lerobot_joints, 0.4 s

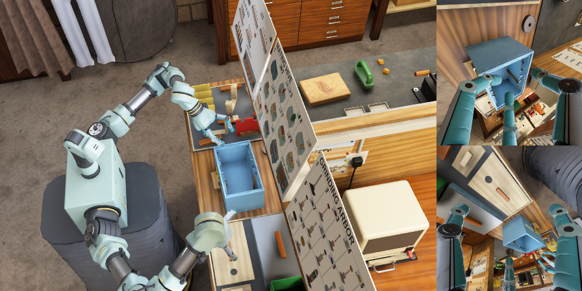R joints 133 61 -99 93 -97 122 69, 440 -321 229, 14 34 -93, -34 90 28, 142, tips 0 -82 147, 71 41 147, -71 41 147. L joints 102 40 -66 116 -126 103 70, 511 100 183, 51 -36 -78, 82 47 32, 49, tips 0 51 146, 21 -12 146, -20 -12 147. Torso joints 233. Base. Camera 414 -936 1527, 5 60 -80, 98 -16 -7
{"right_j1.pos": 133.3, "right_j2.pos": 60.9, "right_j3.pos": -99.3, "right_j4.pos": 93.1, "right_j5.pos": -97.1, "right_j6.pos": 121.7, "right_j7.pos": 69.0, "right_grip.pos": 100, "right_thumb_x.pos": 0.0, "right_thumb_y.pos": -81.8, "right_thumb_z.pos": 146.7, "right_index_x.pos": 70.7, "right_index_y.pos": 40.8, "right_index_z.pos": 146.7, "right_middle_x.pos": -70.7, "right_middle_y.pos": 40.8, "right_middle_z.pos": 146.7, "left_j1.pos": 101.6, "left_j2.pos": 40.3, "left_j3.pos": -66.1, "left_j4.pos": 116.3, "left_j5.pos": -126.2, "left_j6.pos": 103.0, "left_j7.pos": 69.7, "left_grip.pos": 35, "left_thumb_x.pos": 0.0, "left_thumb_y.pos": 50.5, "left_thumb_z.pos": 146.3, "left_index_x.pos": 20.9, "left_index_y.pos": -11.9, "left_index_z.pos": 146.2, "left_middle_x.pos": -20.1, "left_middle_y.pos": -11.8, "left_middle_z.pos": 146.5, "t1.pos": 232.9, "forward.pos": 0.0, "left.pos": 0.0, "turn_left.pos": 0.0}

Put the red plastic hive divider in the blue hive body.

{"right_j1.pos": 133.4, "right_j2.pos": 60.9, "right_j3.pos": -99.3, "right_j4.pos": 93.1, "right_j5.pos": -97.1, "right_j6.pos": 121.7, "right_j7.pos": 69.0, "right_grip.pos": 100, "right_thumb_x.pos": 0.0, "right_thumb_y.pos": -81.8, "right_thumb_z.pos": 146.7, "right_index_x.pos": 70.7, "right_index_y.pos": 40.8, "right_index_z.pos": 146.8, "right_middle_x.pos": -70.7, "right_middle_y.pos": 40.8, "right_middle_z.pos": 146.8, "left_j1.pos": 103.0, "left_j2.pos": 40.0, "left_j3.pos": -69.6, "left_j4.pos": 109.9, "left_j5.pos": -131.0, "left_j6.pos": 109.4, "left_j7.pos": 80.3, "left_grip.pos": 24, "left_thumb_x.pos": 0.0, "left_thumb_y.pos": 31.4, "left_thumb_z.pos": 146.4, "left_index_x.pos": 18.0, "left_index_y.pos": -10.2, "left_index_z.pos": 146.2, "left_middle_x.pos": -18.7, "left_middle_y.pos": -11.1, "left_middle_z.pos": 146.5, "t1.pos": 232.9, "forward.pos": 0.0, "left.pos": 0.0, "turn_left.pos": 0.0}
